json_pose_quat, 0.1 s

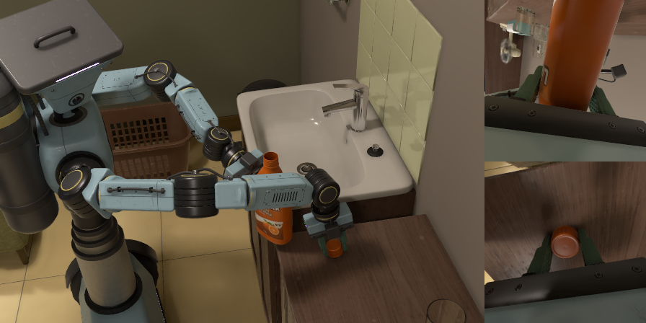R 585 -469 17, 16 -7 -98, 98 -13 17, 40. L 462 -375 169, 43 -87 -26, 90 44 0, 63. Camera 105 -1406 1141, 21 76 -62, 95 -31 -6
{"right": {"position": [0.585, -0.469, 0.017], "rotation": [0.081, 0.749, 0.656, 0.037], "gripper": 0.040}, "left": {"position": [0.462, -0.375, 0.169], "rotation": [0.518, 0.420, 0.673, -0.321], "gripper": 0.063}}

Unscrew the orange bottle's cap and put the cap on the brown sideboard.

{"right": {"position": [0.585, -0.468, 0.018], "gripper": 0.066}, "left": {"position": [0.462, -0.374, 0.171], "rotation": [0.520, 0.419, 0.672, -0.322], "gripper": 0.057}}
